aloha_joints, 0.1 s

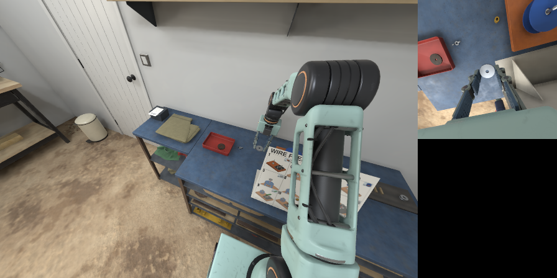R joints -15 41 -8 88 7 52 7, 579 92 964, 0 0 -100, -4 -100 0, 39. Torso joints 405. Base. Camera -5 165 1543, 65 26 -71, 37 -93 0
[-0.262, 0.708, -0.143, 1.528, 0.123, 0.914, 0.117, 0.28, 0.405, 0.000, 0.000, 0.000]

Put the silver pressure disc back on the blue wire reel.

[-0.174, 0.738, -0.145, 1.450, 0.121, 0.961, 0.035, 0.21, 0.405, 0.000, 0.000, 0.000]
